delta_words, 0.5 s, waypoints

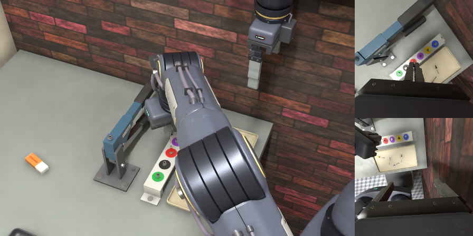R 165 656 750, 0 100 0, 46 0 89, 110. L -27 796 700, -10 97 24, 93 1 37, 4. Camera 1688, -1 74 68, 100 2 0

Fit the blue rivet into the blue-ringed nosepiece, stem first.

R right 0 L right 38 down 7 away 91 tipaway 0 close 4
